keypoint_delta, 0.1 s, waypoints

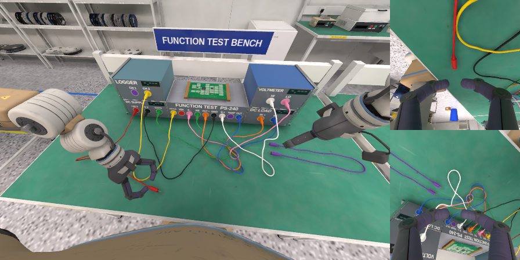R 277 306 213, -11 96 27, -92 0 -39, 19, tips 0 -18 130, 0 17 130. L -145 444 139, 43 89 -17, 37 0 93, 19, tips 0 18 130, 0 -18 131. Base. Camera 1348, 0 77 64, 100 0 0

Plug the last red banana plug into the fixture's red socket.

R499500500t500499500i500500500 L490538503497499495501499503t500501500i500500500 B500500501
